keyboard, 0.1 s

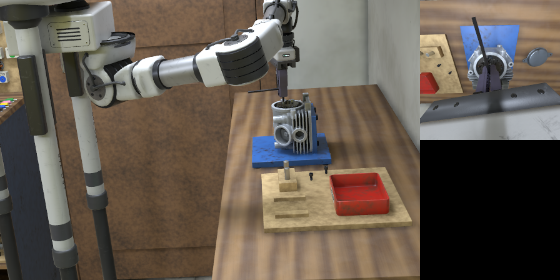R 150 485 1755, 0 100 0, -14 0 99, 4. Base. Camera 657, -3 32 95, 100 8 0

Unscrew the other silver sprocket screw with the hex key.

> e12 x4
